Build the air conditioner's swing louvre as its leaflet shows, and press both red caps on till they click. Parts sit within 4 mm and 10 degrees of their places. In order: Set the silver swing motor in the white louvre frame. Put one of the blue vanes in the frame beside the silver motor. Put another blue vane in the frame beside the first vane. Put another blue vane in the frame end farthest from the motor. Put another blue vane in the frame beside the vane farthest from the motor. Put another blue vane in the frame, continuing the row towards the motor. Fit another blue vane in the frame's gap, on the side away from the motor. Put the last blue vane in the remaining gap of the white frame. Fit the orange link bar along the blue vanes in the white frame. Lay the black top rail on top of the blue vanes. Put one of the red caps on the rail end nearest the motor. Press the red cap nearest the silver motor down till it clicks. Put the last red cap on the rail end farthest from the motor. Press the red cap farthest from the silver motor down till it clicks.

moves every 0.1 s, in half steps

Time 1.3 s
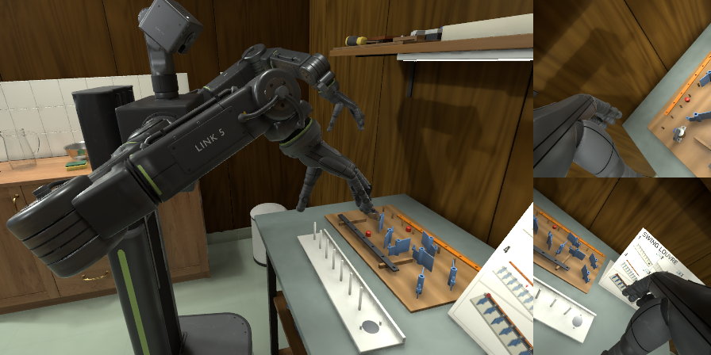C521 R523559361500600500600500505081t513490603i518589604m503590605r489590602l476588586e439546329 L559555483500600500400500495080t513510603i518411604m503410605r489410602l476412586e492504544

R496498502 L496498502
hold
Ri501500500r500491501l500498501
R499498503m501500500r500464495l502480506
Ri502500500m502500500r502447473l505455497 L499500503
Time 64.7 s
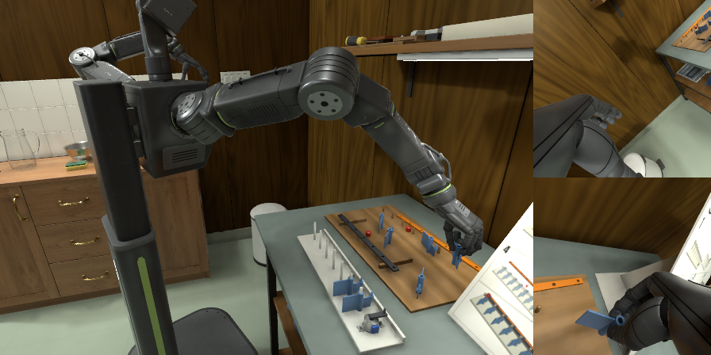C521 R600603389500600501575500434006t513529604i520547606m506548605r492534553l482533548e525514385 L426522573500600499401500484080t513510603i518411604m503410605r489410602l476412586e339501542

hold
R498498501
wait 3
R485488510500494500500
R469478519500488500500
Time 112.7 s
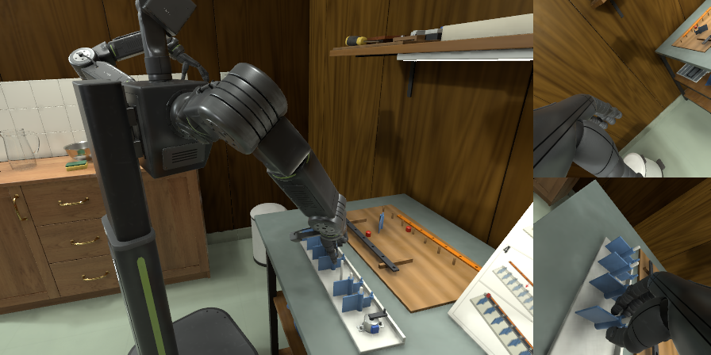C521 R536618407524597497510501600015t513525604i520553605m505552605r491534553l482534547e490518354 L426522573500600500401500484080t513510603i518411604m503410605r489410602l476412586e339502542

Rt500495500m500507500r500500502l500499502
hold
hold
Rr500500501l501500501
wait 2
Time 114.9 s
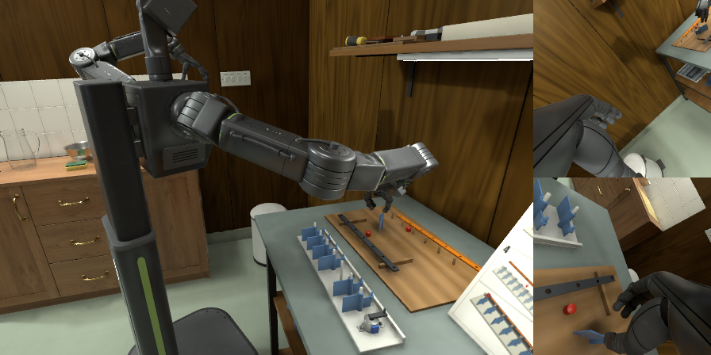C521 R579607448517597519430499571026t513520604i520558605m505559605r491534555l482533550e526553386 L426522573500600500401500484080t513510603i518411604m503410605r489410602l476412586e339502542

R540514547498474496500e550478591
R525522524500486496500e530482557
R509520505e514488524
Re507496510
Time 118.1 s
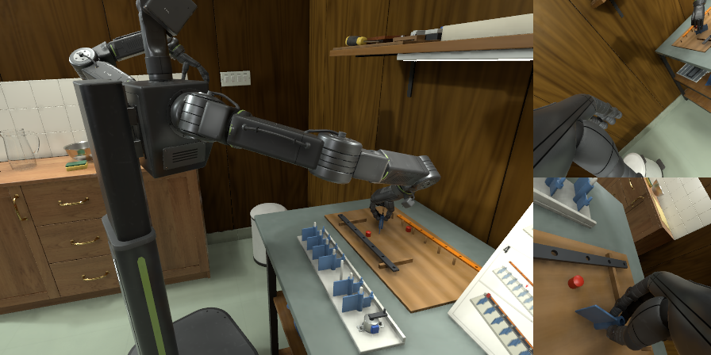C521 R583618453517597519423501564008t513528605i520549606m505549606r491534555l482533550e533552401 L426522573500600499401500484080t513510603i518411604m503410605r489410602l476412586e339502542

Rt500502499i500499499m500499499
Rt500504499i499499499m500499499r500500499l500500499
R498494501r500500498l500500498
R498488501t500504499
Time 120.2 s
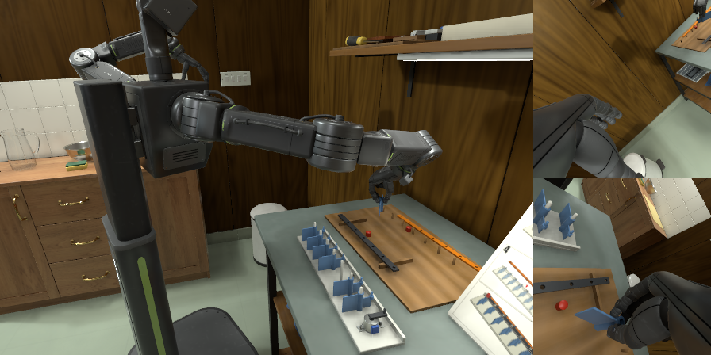C521 R578600446519597517428501570006t513529605i520548605m506548606r491534553l482533548e528541386 L426522573500600499401500484080t513510603i518411604m503410605r489410602l476412586e339502542

R427492409499544503500
R423496404497548504500
R422498402498550505500
R422498402498552505500
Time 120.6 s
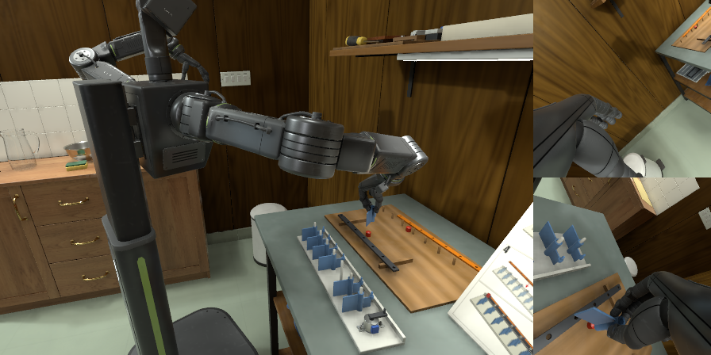C521 R566599431521597511450502586006t513529605i520548605m506548606r491534553l482533548e513536367 L426522573500600499401500484080t513510603i518411604m503410605r489410602l476412586e339502542

R422498402500552504500
R422498402500550504500e387458432
R423498404500550504500e384458443
R424498406500548504500e382460453
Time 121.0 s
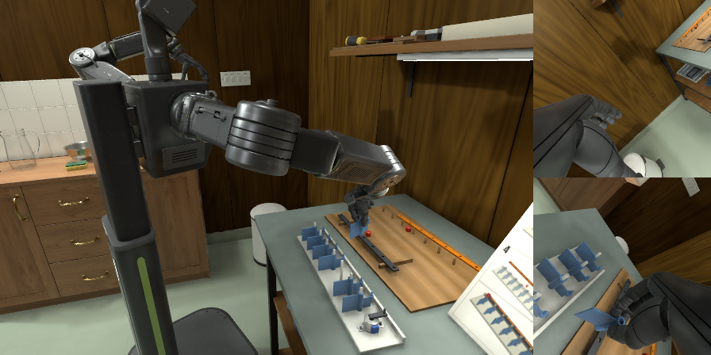C521 R553599414522598504477501597006t513529605i520548605m506548606r491534553l482533548e494528354 L426522573500600499401500484080t513510603i518411604m503410605r489410602l476412586e339502543

R428498410500548504500e388458465
R435500420500542504500e399464475
R445502431500536504500e414474483
R461510450499526503500e442484490
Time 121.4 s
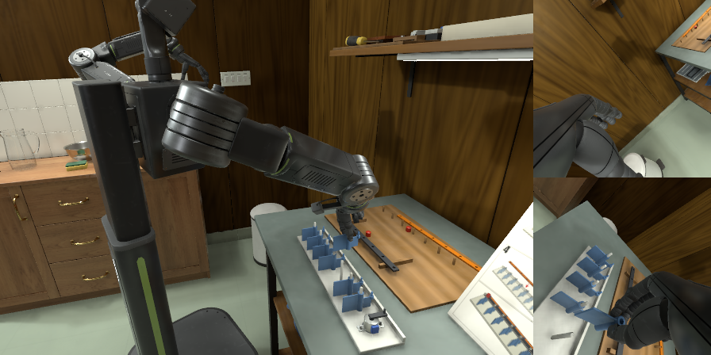C521 R542599400520598498503501600006t513529605i520548605m506548606r491534553l482533548e476522349 L426522573500600500401500484080t513510603i518411604m503410605r489410602l476412586e339502543

R475516467499518503500t501503499i500499500m500498499r500500499l500500499
R488516484
hold
hold
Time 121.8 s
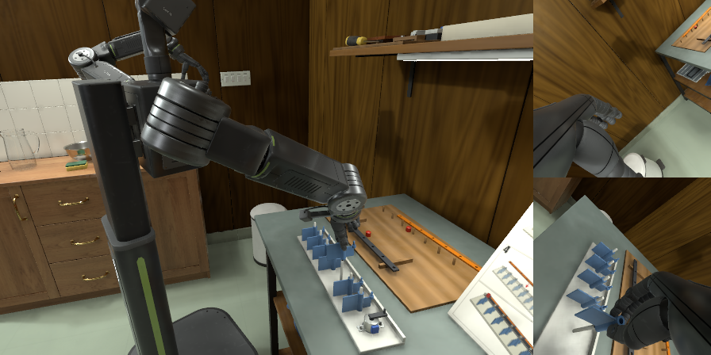C521 R539601396519598497511501599006t513529605i520548606m506547606r491534552l482533547e472521349 L426522573500600500401500484080t513510603i518411604m503410605r489410602l476412586e339502542

hold
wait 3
R501500502
hold
R501500502
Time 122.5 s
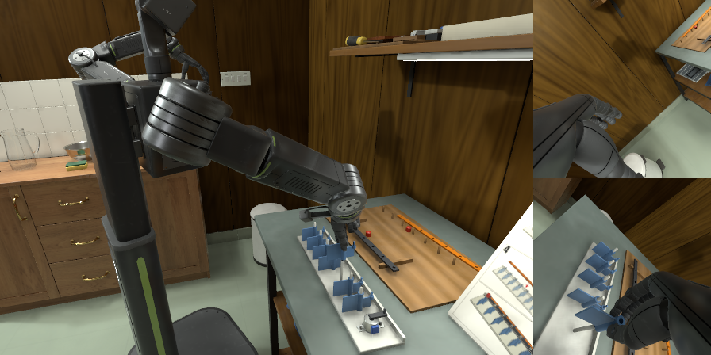C521 R539602396519598497511501599006t513529605i520548606m506547606r491534552l482533547e472521349 L426522573500600500401500484080t513510603i518411604m503410605r489410602l476412586e339502542

hold
hold
R500502500502498504500
R500504500503494507500
R500506500
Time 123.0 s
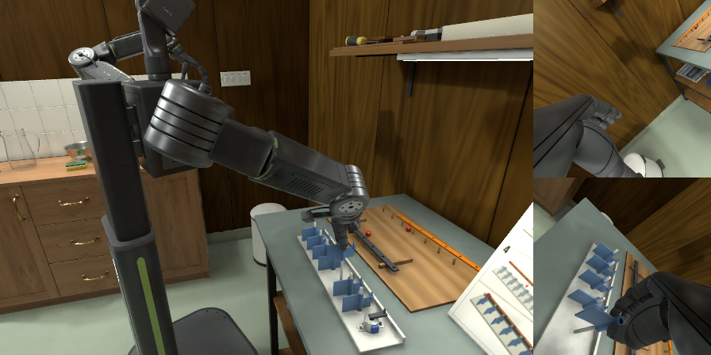C521 R539602396516599498509501600006t513529605i520548606m506547606r491534552l482533547e473522349 L426522573500600500401500484080t513510603i518411604m503410605r489410602l476412586e339502542

R500506500
R500506500501500502500
R500508500
R500510500
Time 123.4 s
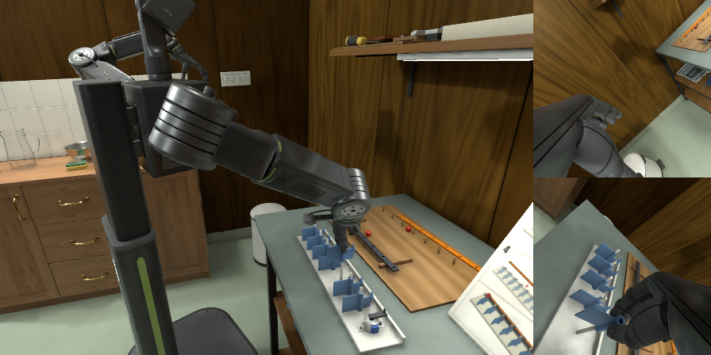C521 R539603396515599499508500600006t513529605i520548606m506547606r491534552l482533547e474523349 L426522573500600500401500484080t513510603i518411604m503410605r489410602l476412586e339502542

R500512500
hold
hold
hold
hold
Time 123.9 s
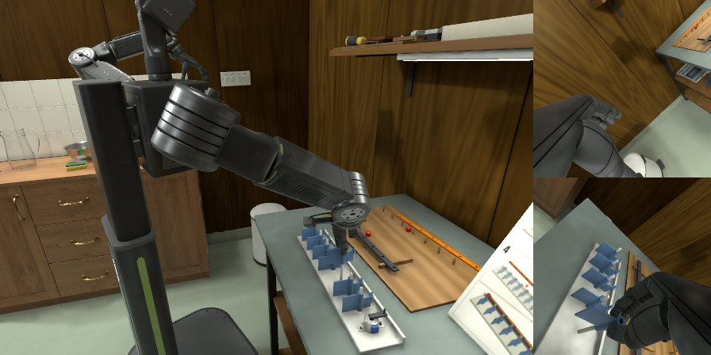C521 R539605396515599499508500600006t513529605i520548606m506547606r491534552l482533547e475523349 L426522573500600500401500484080t513510603i518411604m503410605r489410602l476412586e339502542

R498506501
R498516501
R500526500
R500532500499498498500
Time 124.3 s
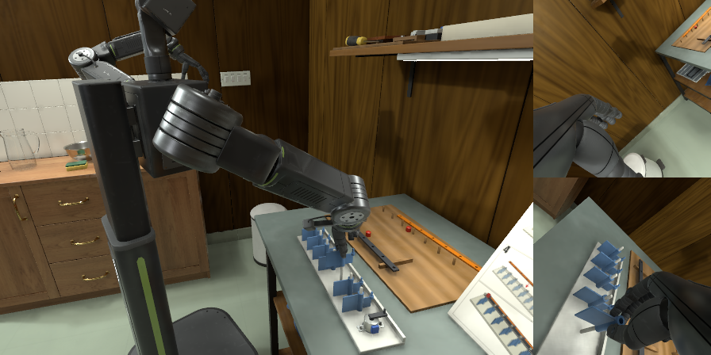C521 R539607396515599499508500600006t513529605i520548606m506547606r491534552l482533547e476524349 L426522573500600500401500484080t513510603i518411604m503410605r489410602l476412586e339502542

R498538501
R498542501
R498542501
R499538498
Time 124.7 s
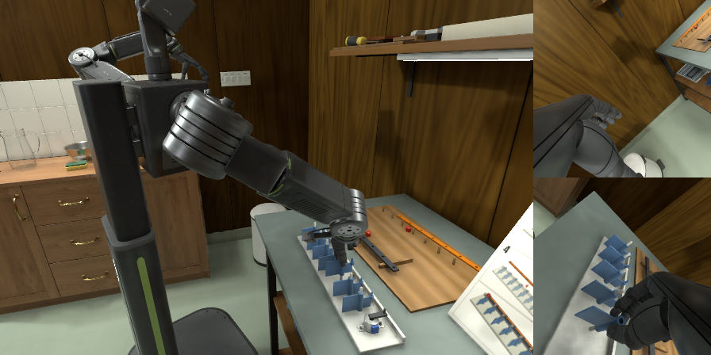C521 R539614396516599499507500600006t513529605i520548606m506547606r491534552l482533547e479526349 L426522573500600500401500484080t513510603i518411604m503410605r489410602l476412586e339502542

R499528498
R500520500
hold
hold
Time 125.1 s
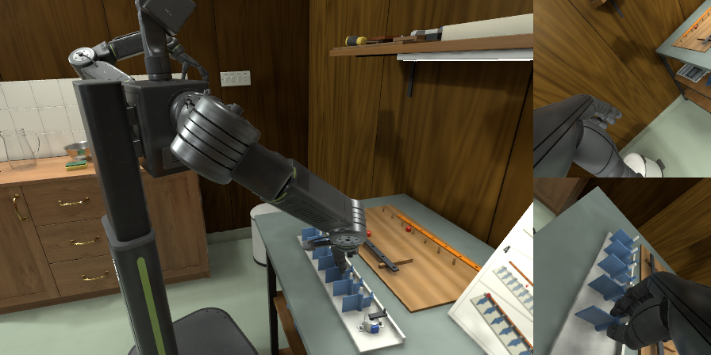C521 R539618396516599499507500600006t513529605i520548606m506547606r491534552l482533547e481528350 L426522573500600500401500484080t513510603i518411604m503410605r489410602l476412586e339502542

hold
hold
hold
Rt500501500m500499500
Rt500501500i500501500m500500501
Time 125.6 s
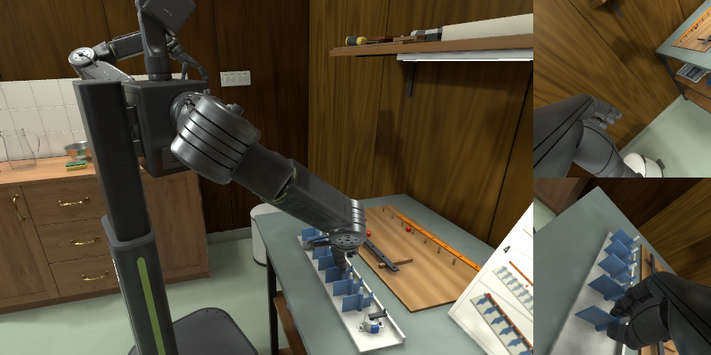C521 R539618396516599498507500600007t513529605i520548606m506547606r491534552l482533547e481528350 L426522573500600500401500484080t513510603i518411604m503410605r489410602l476412586e339502542

Rt500499500m500501500
Rt500498500i500502500m500502500
Rt500497500i500503500m500503499
Rt500497500i500503500m500503500
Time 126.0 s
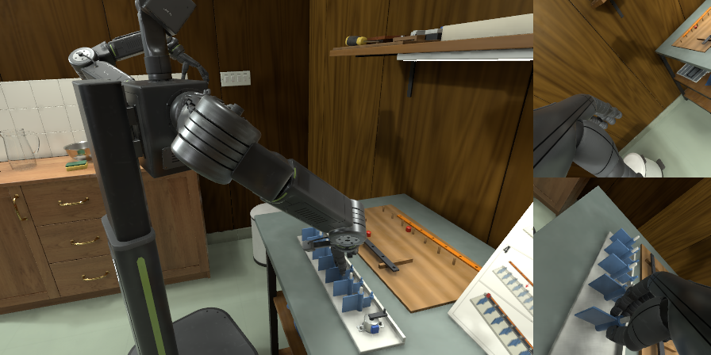C521 R539618396516599498507500600011t513527605i520550606m506549606r491534552l482533547e481528350 L426522573500600500401500484080t513510603i518411604m503410605r489410602l476412586e339502542

Rt500492500i500509500m500509500r500500501l500500501
Rt500494500r500500502
Rl500500501
Rr500500502l500500501
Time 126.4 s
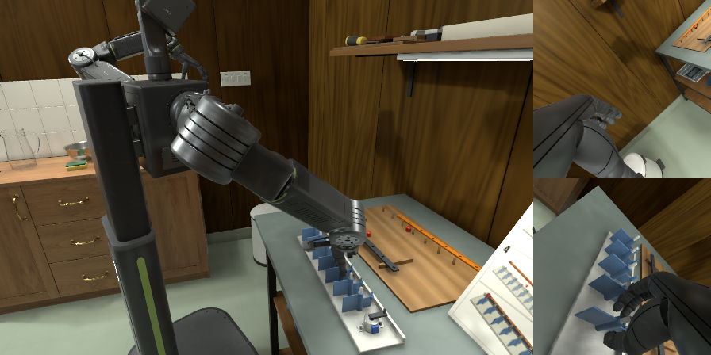C521 R539618396516599498507500600026t513520605i520559606m506558606r492534554l482533548e481528350 L426522573500600500401500484080t513510603i518411604m503410605r489410602l476412586e339502542

Rl501500501
Rl501500501
Ri500499500
Rl500500501
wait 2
R498488501
R498474501e486494498
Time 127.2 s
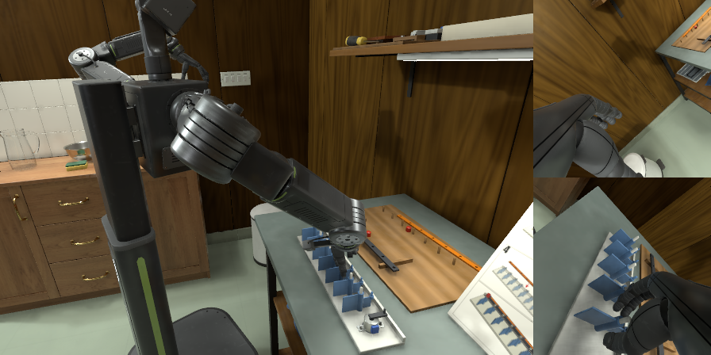C521 R539617396516599498507500600026t513520605i520558606m506558606r492534555l482533550e481527350 L426522573500600500401500484080t513510603i518411604m503410605r489410602l476412586e339502542

R498460501e479488497 Le501500497
R500454500e476488496
R500454500
R500460500
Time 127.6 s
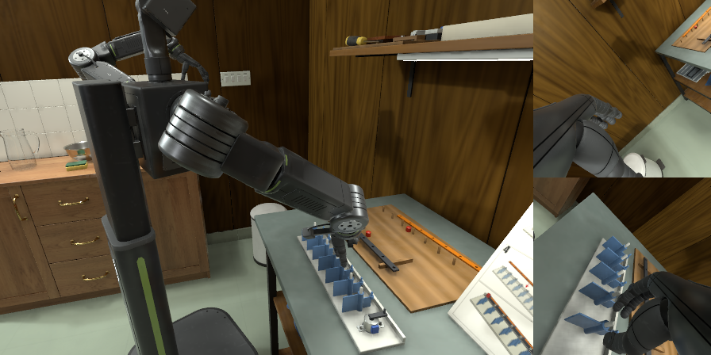C521 R539610396516599498507501600026t513520605i520558606m506558606r492534555l482533550e477525349 L426522573500600500401500484080t513510603i518411604m503410605r489410602l476412586e339502542

R500472500
hold
hold
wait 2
Rt500499500i500502500m500500499
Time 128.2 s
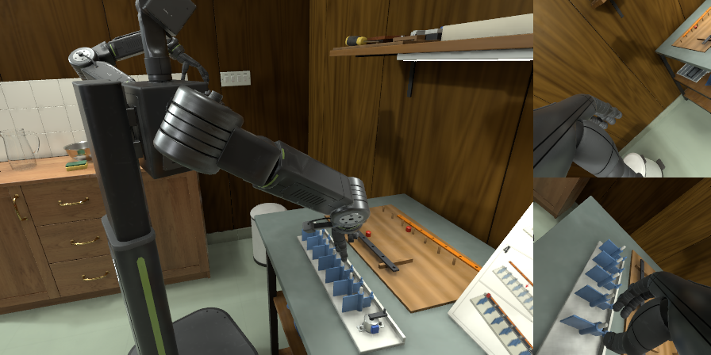C521 R539607396516599498507500600026t513520605i520558606m506558606r492534555l482533550e476524349 L426522573500600500401500484080t513510603i518411604m503410605r489410602l476412586e339502542

Rt500493501i499509501m499492494
Rt500482501i497520501m498484482
Rt500475499i496526499m499480467
Rt500477498i495521497m501487467
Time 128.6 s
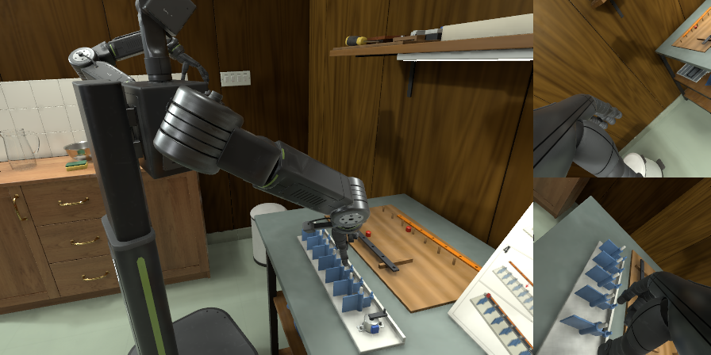C521 R539607396516599498507500600044t513504606i517578607m504541586r492534555l482533550e476524349 L426522573500600500401500484080t513510603i518411604m503410605r489410602l476412586e339502542

Ri495511497m501497480
Rm500499492
Rm500500496
hold
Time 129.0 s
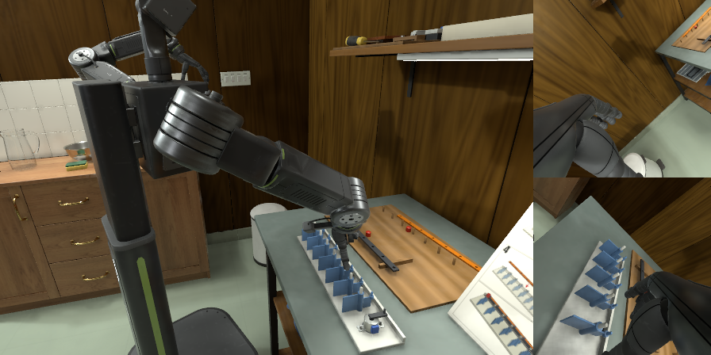C521 R539607396516599498507500600060t513490603i513589604m505537565r492534555l482533550e476524349 L426522573500600500401500484080t513510603i518411604m503410605r489410602l476412586e339502542

R505500502502506499500t500507500i500495501
R514498502505514496500t500511497i500490498
R531498505509526491500t500515491i500489495
R546498509515540484500t500513487i500488488
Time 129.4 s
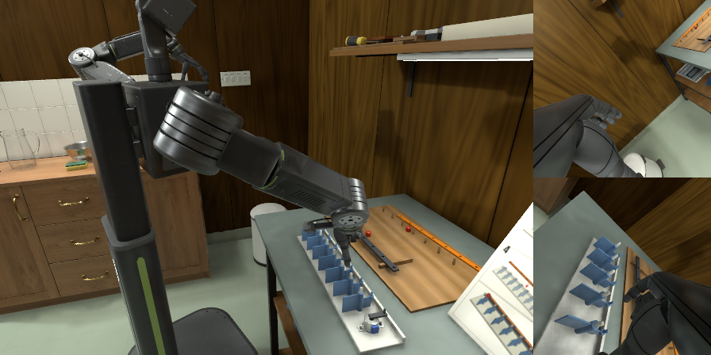C521 R541607396518598500514498599043t513502600i513578602m505537563r492534555l482533550e476524349 L426522573500600500401500484080t513510603i518411604m503410605r489410602l476412586e339502542

R563500516515550480500t500511490i500489489
R578498524513558476500t501511495i501490493
R582498532507558477500t501510498i501490497
R577496536503550479500t501505499i501495499
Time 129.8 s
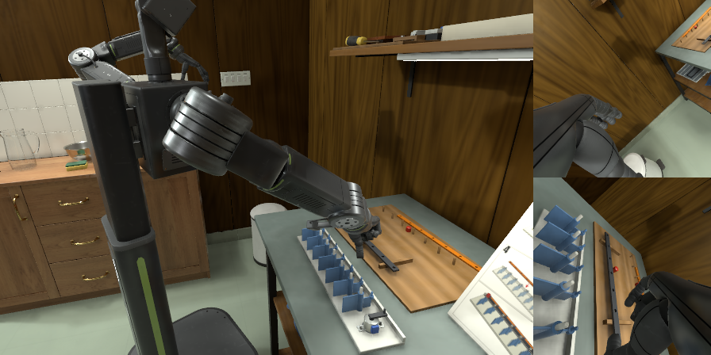C521 R553607399529596499542488590022t514516591i513564592m505537563r492534555l482533550e480524350 L426522573500600500401500484080t513510603i518411604m503410605r489410602l476412586e339502542

R568498540499542480500i501495500
R569498547497538484500i501495500e609452556
R581500558490542485500i500496500e615478564
R595504568487546486500t500503500
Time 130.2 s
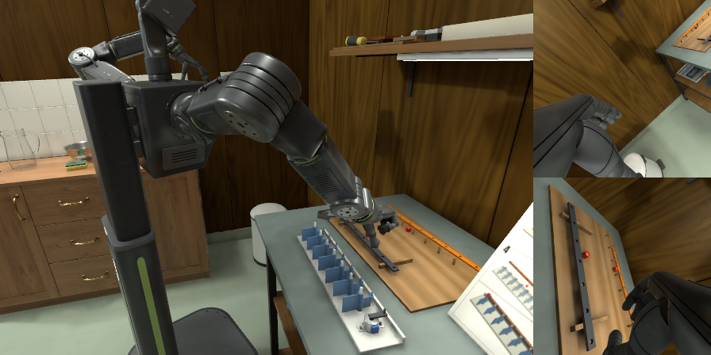C521 R567606406537592490561483577017t514518590i514558591m505537563r492534555l482533550e498515359 L426522573500600500401500484080t513510603i518411604m503410605r489410602l476412586e339501542

R603506575482550491500t499500500i500499500m500500499
R610506576486550498500t499501500i500498500m500500498r500500499l500500499
R613502568490550507500t500502500i500499500m500499500r500500501l501500500
R613502559502548517500t500501500i500499500m500499500r500500499e528730549
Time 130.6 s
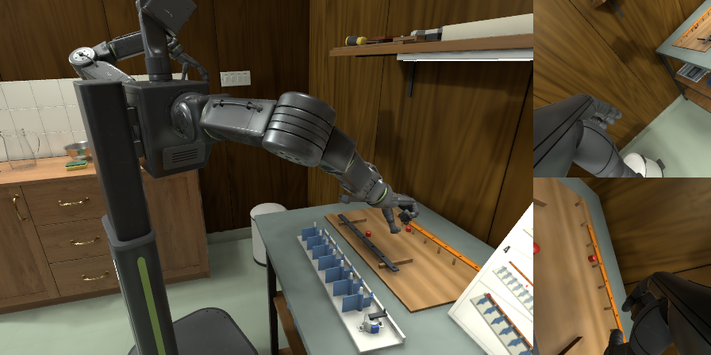C521 R586607418535589472580487558014t513520590i514556591m505537562r492534555l482533550e511534365 L426522573500600500401500484080t513510603i518411604m503410605r489410602l476412586e339501542

R613500550515542526500i500501500m500500501r500500501e535700583
R612500548527534529500t501501500
R608502544539528530500
R599508535545524529500
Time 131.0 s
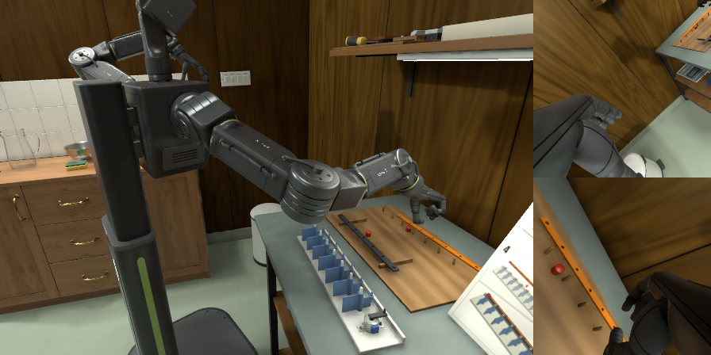C521 R604608425513597478593496537013t514521590i514557591m505536562r492534556l483533550e518562380 L426522573500600500401500484080t513510603i518411604m503410605r489410602l476412586e339502542

R583522525543520524500
R563536516535514517500
R537546509521508507500
R517544503
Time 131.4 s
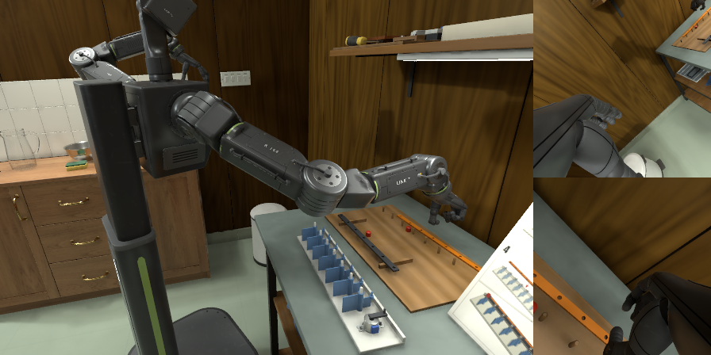C521 R615613429499600498596501528013t515521590i514557591m505537563r492534556l483533550e524566394 L426522573500600500401500484080t513510603i518411604m503410605r489410602l476412586e339502542

R504530500504502498500
hold
hold
hold
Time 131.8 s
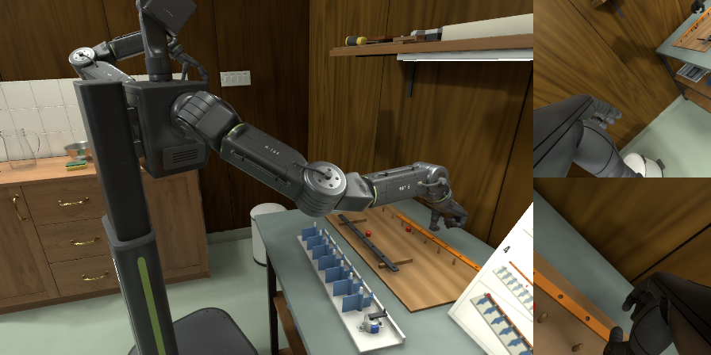C521 R616617429500600500596500527013t515521590i514557591m505537563r492534556l483533550e524568396 L426522573500600500401500484080t513510603i518411604m503410605r489410602l476412586e339502542

hold
hold
hold
R497496499
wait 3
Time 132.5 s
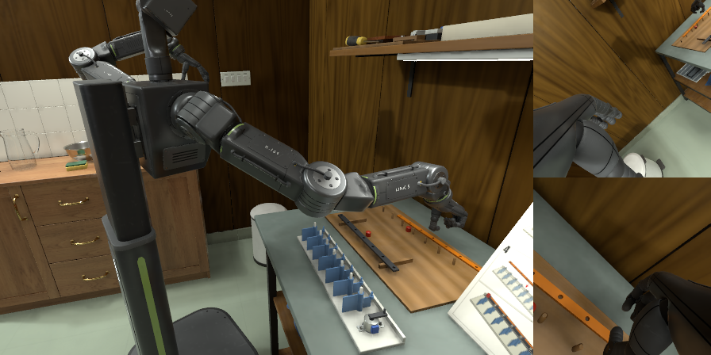C521 R616617429500600500596500527013t515521590i514557591m505537563r492534556l483533550e524568396 L426522573500600499401500484080t513510603i518411604m503410605r489410602l476412586e339502542

R497514499
R497528499
R497544499
R498550501
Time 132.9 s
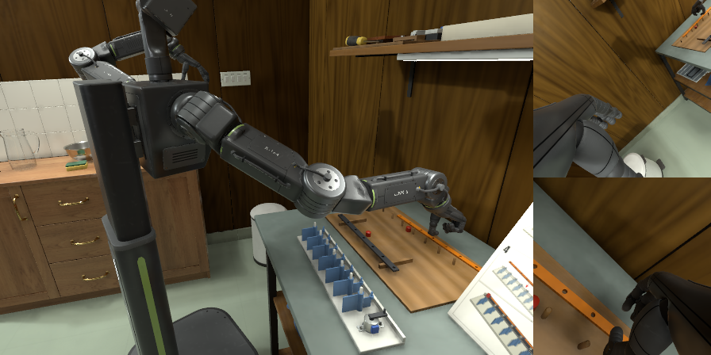C521 R616622429500600500596500527013t515521590i514557591m505537563r492534556l483533550e524569397 L426522573500600499401500484080t513510603i518411604m503410605r489410602l476412586e339502542

R497548499
R497540499
R497526499
R499516498
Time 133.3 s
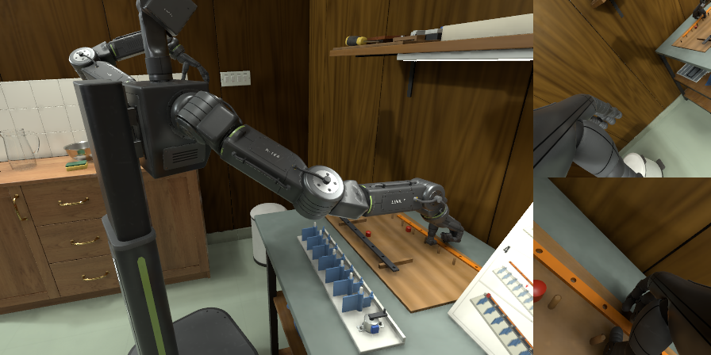C521 R616628429500600500596500527013t515521590i514557591m505537563r492534556l483533550e524571400 L426522573500600499401500484080t513510603i518411604m503410605r489410602l476412586e339502542

hold
hold
R498502501
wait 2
Rt500505500i500496501
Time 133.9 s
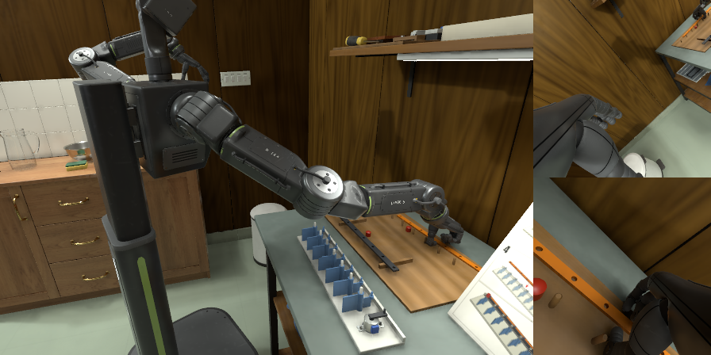C521 R616629429500600500596500527013t515522590i514557591m505537563r492534556l483533550e524572400 L426522573500600499401500484080t513510603i518411604m503410605r489410602l476412586e339502542

hold
Ri500496501
Ri500496500
Rt500501500i500496500
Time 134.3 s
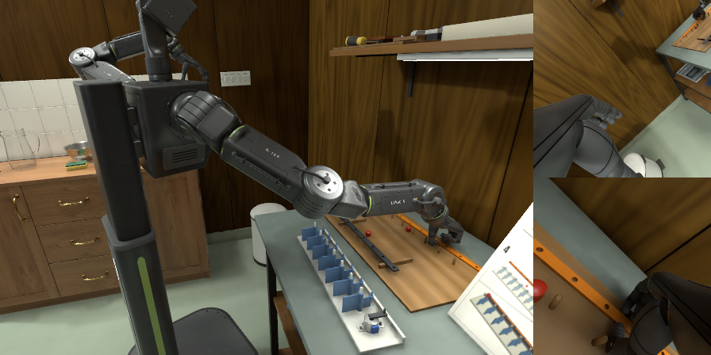C521 R616629430500600500596500527005t515526590i515552591m505536562r492534556l483533550e524572401 L426522573500600499401500484080t513510603i518411604m503410605r489410602l476412586e339502542

Rt500501501i500496501
Rt500502500i500496501
Rt500499500i500501500
Rt500501499i500499499m500500499r500500499
Rt501503498i501496498m500500497r500500497l500500498
